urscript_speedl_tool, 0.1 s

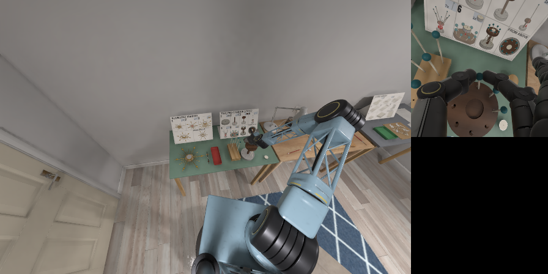R 401 1000 759, -2 73 68, 92 -26 31, 8, tips 0 -17 175, 30 95 176, 0 14 177, -30 95 176. Base. Camera 2012, 0 79 61, 100 0 0

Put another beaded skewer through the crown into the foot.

speedl(in_tool([-0.024, 0.002, 0.010, 0.00, 0.00, 0.00]), a=5)
rq_move(255)
set_thumb([0.000, 0.000, 0.000])
set_index([0.000, 0.000, 0.000])
set_middle([0.000, 0.000, 0.000])
set_ring([0.000, 0.000, 0.000])
set_base([0.000, 0.000, 0.00])
